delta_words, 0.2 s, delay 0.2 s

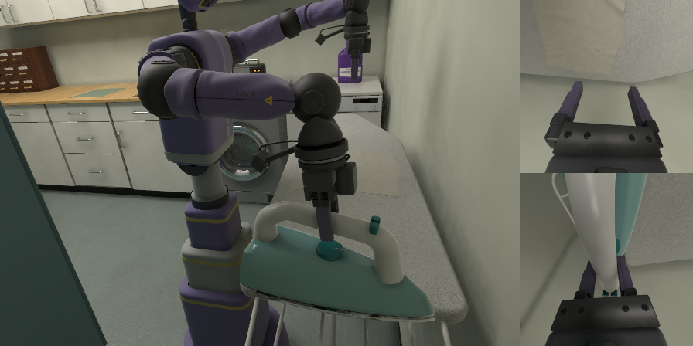R 75 272 378, 8 99 -13, 40 9 91, 29. L 259 161 958, 0 100 0, 26 0 97, 68. Camera 1307, -4 43 90, 100 9 0

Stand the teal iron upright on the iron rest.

R left 19 down 23 near 48 tipnear 1 ccw 10 close 29 L right 0 tipaway 0
